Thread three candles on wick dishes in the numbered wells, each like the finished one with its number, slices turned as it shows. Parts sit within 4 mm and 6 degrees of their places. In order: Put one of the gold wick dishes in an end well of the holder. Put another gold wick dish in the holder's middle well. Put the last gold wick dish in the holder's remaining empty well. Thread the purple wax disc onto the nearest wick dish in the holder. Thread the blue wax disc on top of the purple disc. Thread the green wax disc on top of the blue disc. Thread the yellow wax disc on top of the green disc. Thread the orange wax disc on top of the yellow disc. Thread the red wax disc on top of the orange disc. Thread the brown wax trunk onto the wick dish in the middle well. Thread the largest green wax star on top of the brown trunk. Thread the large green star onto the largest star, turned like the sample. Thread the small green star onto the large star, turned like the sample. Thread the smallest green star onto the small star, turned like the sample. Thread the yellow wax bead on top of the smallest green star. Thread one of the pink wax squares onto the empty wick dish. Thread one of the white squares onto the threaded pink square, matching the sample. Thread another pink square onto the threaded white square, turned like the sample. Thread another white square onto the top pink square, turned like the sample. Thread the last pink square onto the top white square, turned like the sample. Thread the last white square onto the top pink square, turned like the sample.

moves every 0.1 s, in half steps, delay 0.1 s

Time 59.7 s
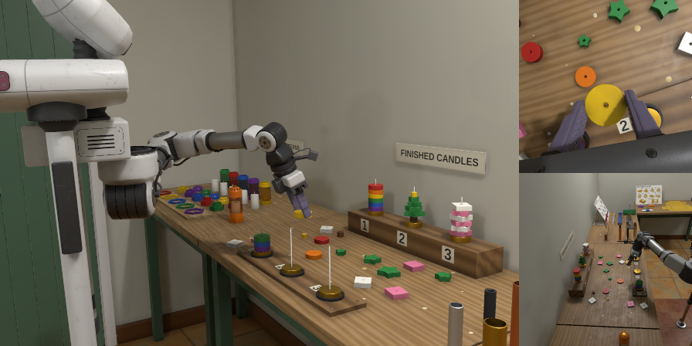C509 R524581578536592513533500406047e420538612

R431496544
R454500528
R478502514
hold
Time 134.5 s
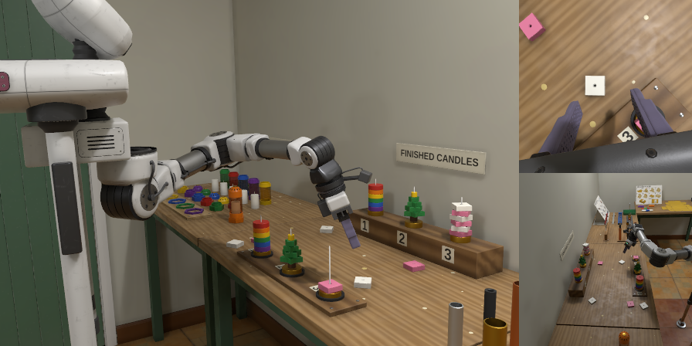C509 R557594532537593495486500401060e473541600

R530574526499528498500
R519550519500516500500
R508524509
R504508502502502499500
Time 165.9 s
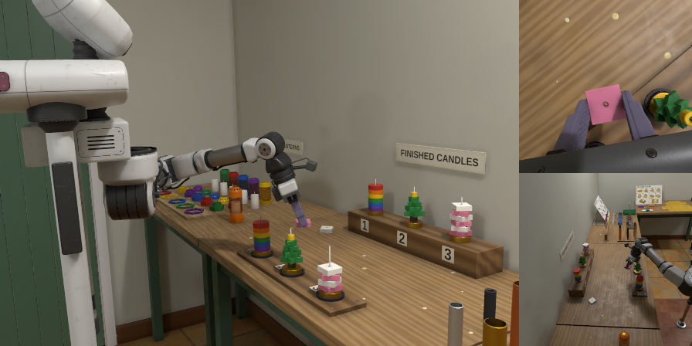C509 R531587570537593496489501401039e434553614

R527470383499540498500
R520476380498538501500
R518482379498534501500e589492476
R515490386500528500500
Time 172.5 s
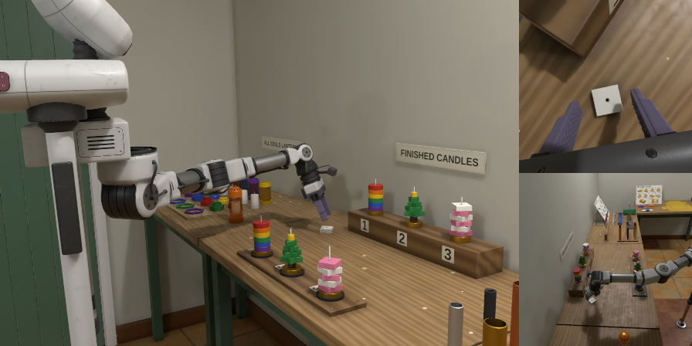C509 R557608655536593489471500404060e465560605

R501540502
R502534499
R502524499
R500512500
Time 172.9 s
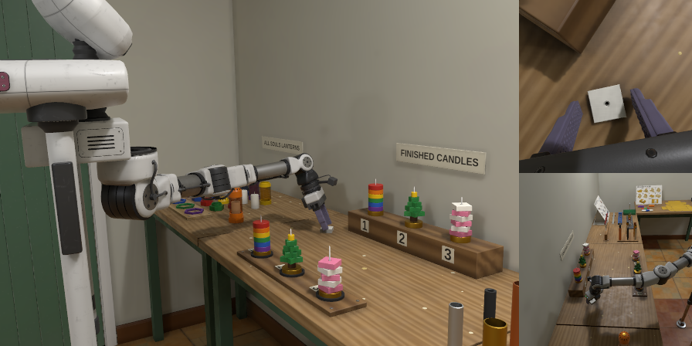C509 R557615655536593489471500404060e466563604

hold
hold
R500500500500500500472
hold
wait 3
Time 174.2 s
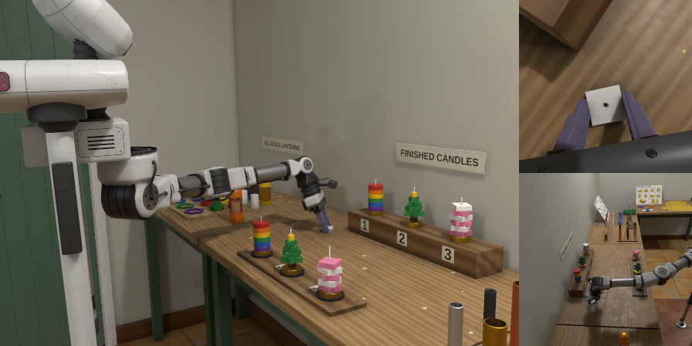C509 R557617655536593489471500404039e466563604

R499456494
R495438468500498500500
R490434438
R487446410500496500500e423502528
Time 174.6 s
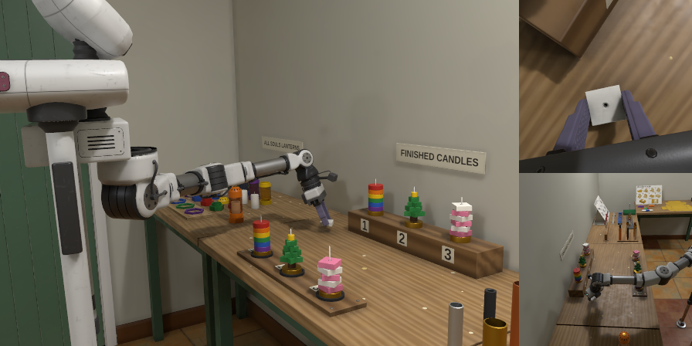C509 R556607650536593490472500404039e457560608

R484462390500496500500e432510523
R482470382498494501500
R484472381498494501500
R484472381498494501500
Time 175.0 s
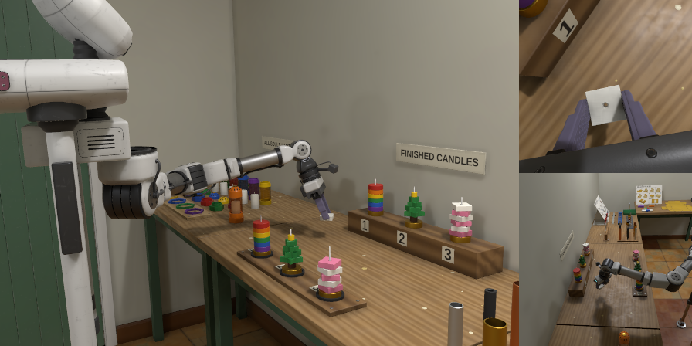C509 R553599627536593492476501403039e444561612

R484472381498494501500
R484472381498492501500
R484470381498492501500
R485470380500492500500
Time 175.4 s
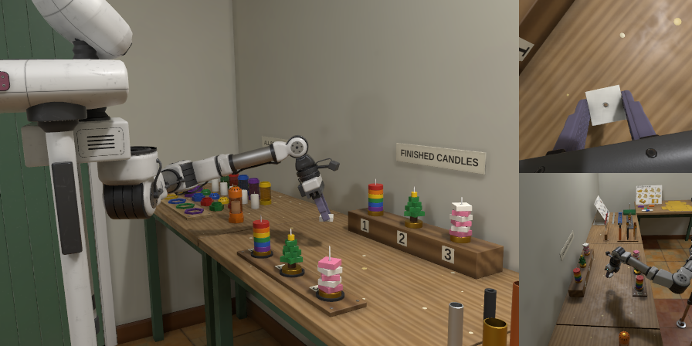C509 R550593604537593493480501402039e440559613

R485470380500492500500
R485470380498492501500e526482496
R485472383498494501500
R485474383500494500500
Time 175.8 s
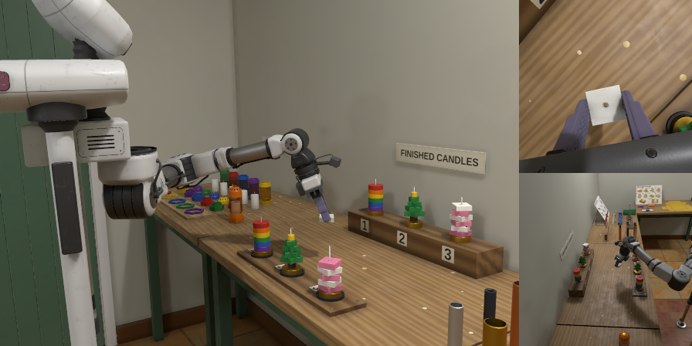C509 R546586575537593495487500401039e444553612

R484476381500494500500
R483482379500494500500
R484486381498494501500
R485492387497494499500
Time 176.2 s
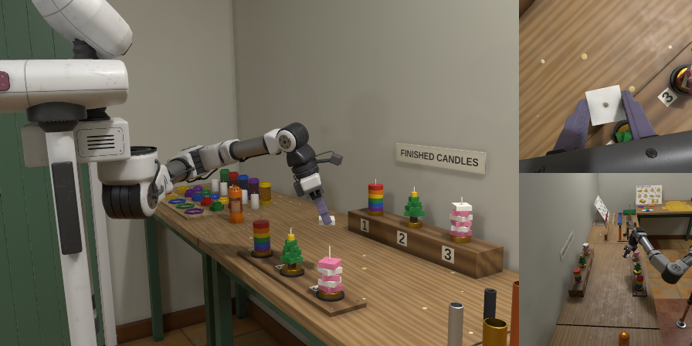C509 R542581549537593498492501400039e456546608

R488498400
R489500425500498500500
R493500450
R497500476
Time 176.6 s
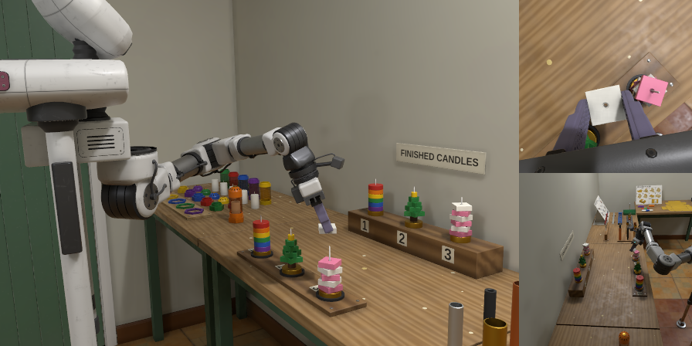C509 R539581530537593498494500400039e466542603

R500500493
R500500500
hold
R501500497
R499500479
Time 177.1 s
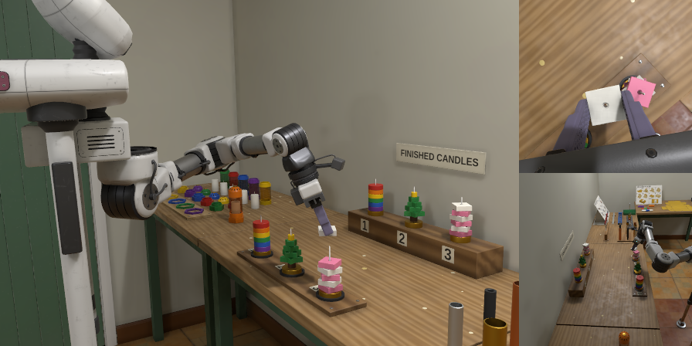C509 R539581528537593498494500400039e467541603

R498502459e534498479
R498506447
R498508447
R499508463
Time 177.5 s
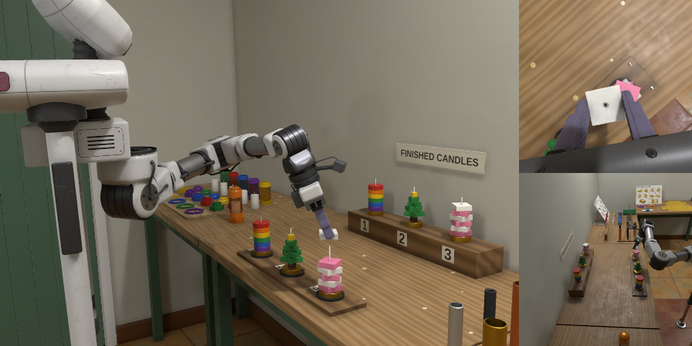C509 R539581520537593498494500400039e473541599

R498510482
R500516496
R500522500
R500530500
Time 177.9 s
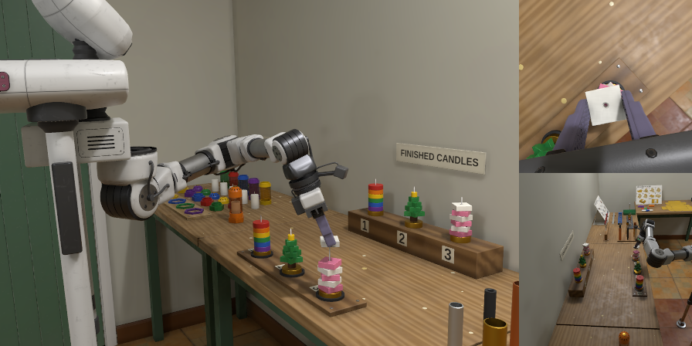C509 R539585515537593498494500400039e477542597

R500538500
R500536500
R500524500500500500513
R500512500
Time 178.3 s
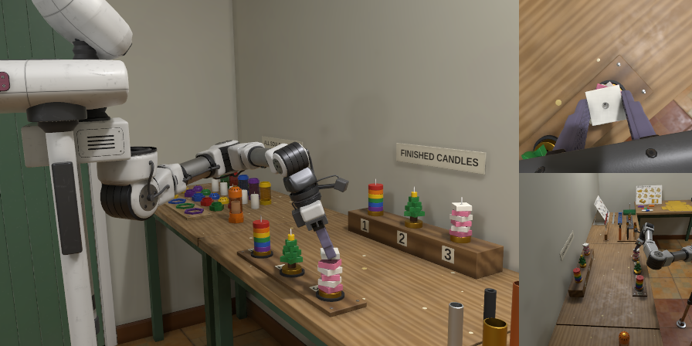C509 R539591515537593498494500400039e477544597

hold
hold
hold
hold
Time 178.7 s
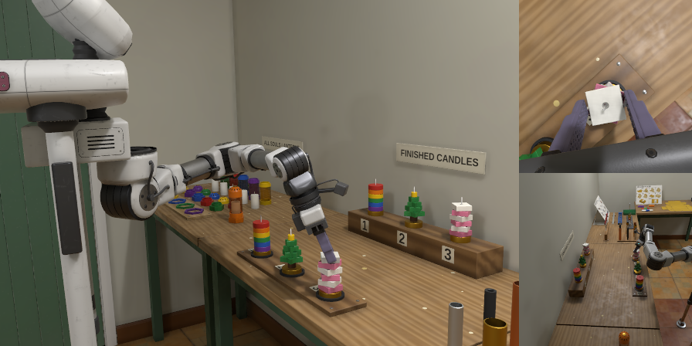C509 R539593515537593498494500400052e477545597

hold
hold
R500478500
R496454498
R483428492
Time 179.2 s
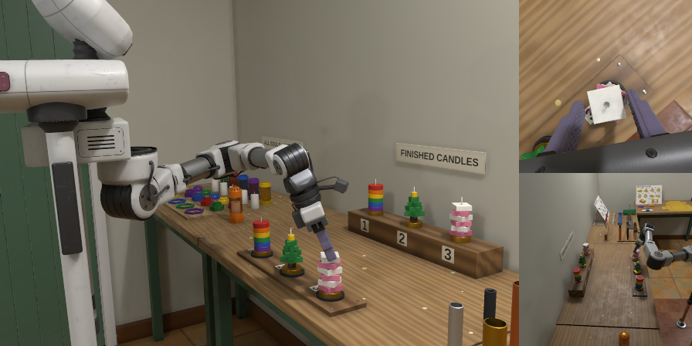C509 R538588515537593498494500400052e477543597

R466412483
R448412473
R441426468
R448452473
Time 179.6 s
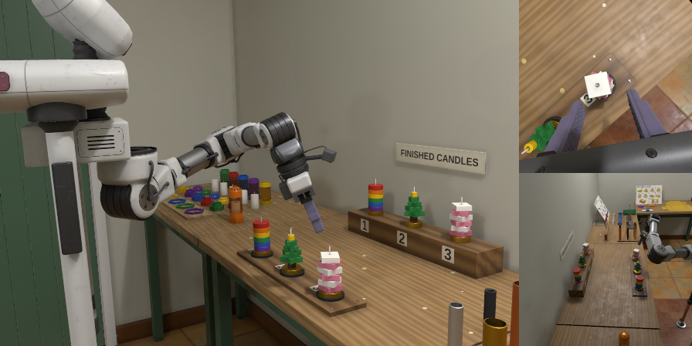C509 R529570510537593498494500400052e476532595

R461474482e504484491
R479490489
hold
hold
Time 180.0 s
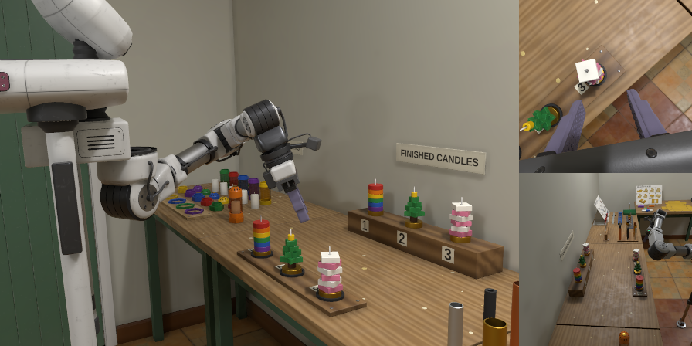C509 R523567507537593498494500400052e477530594

hold
hold
hold
hold
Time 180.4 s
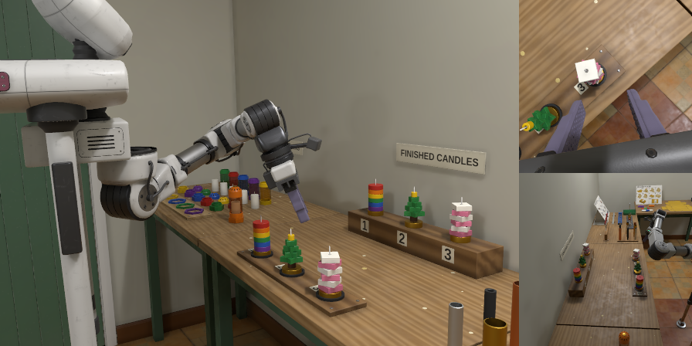C509 R523567507537593498494500400052e477530594

hold
hold
hold
hold
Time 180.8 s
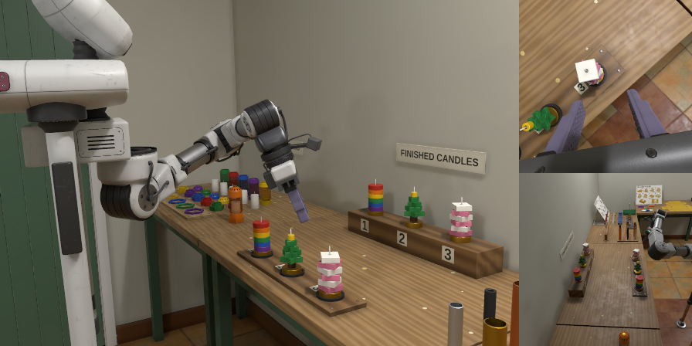C509 R523567507537593498494500400052e477530594

done
